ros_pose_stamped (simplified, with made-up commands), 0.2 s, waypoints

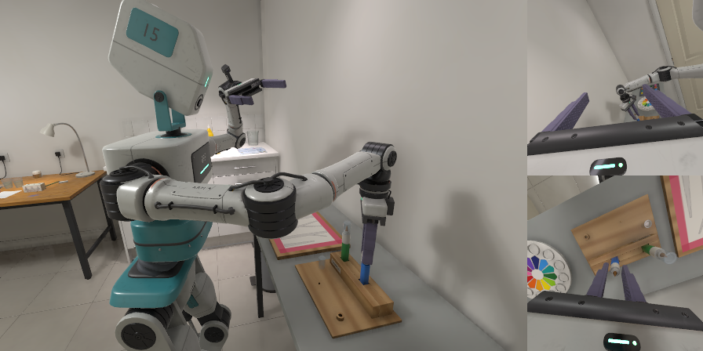R 588 -169 980, -1 0 -100, 31 95 0, 32. L 344 116 1392, 59 -80 -7, -77 -54 -35, 128. Base. Camera 343 -720 1374, -2 95 -30, 100 1 -4
right_pose: {position: {x: 0.5879, y: -0.1692, z: 0.9802}, orientation: {x: -0.156, y: -0.988, z: 0.001, w: 0.003}}
right_gripper: {position: 0.0316}
left_pose: {position: {x: 0.3438, y: 0.1160, z: 1.3917}, orientation: {x: 0.585, y: -0.440, z: 0.654, w: 0.194}}
left_gripper: {position: 0.1280}
base: {forward: 0.0000, left: 0.0000, turn_left: 0.000}

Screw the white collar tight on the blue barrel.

right_pose: {position: {x: 0.5879, y: -0.1692, z: 0.9799}, orientation: {x: 0.064, y: -0.998, z: 0.001, w: 0.003}}
left_pose: {position: {x: 0.3437, y: 0.1164, z: 1.3914}, orientation: {x: 0.585, y: -0.440, z: 0.654, w: 0.194}}
base: {forward: -0.0002, left: 0.0000, turn_left: 0.000}
